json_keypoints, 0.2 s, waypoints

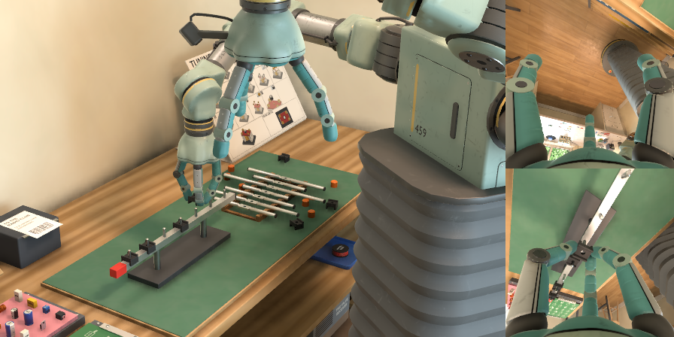R 396 -407 133, 0 0 -100, -58 82 0, 16, tips 0 -29 148, 8 6 148, -7 6 147. L 525 227 535, 0 0 -100, 0 -100 0, 142, tips 0 82 147, 71 -41 147, -71 -41 147. Base. Camera 911 1122 906, -35 -85 -40, -92 38 1
{"right": {"points": [395.8, -406.7, 253.2, 406.2, -421.6, 133.2, 385.3, -392.2, 133.2], "thumb": [0.0, -29.3, 148.2], "index": [8.0, 5.6, 148.3], "middle": [-7.0, 5.8, 147.1]}, "left": {"points": [525.3, 226.6, 654.7, 525.2, 145.7, 534.6, 525.1, 307.8, 534.7], "thumb": [0.0, 82.0, 146.6], "index": [71.1, -41.0, 146.5], "middle": [-71.1, -41.0, 146.5]}, "base": [0.0, 0.0, 0.000]}

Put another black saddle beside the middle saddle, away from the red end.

{"right": {"points": [395.4, -407.2, 250.5, 401.7, -415.8, 130.6, 389.6, -398.6, 130.5], "thumb": [0.0, -16.2, 144.0], "index": [5.6, -2.1, 145.9], "middle": [-3.6, -2.1, 143.9]}, "left": {"points": [524.9, 226.3, 654.8, 524.9, 145.2, 534.8, 524.8, 307.3, 534.8]}, "base": [-0.2, 0.0, 0.000]}
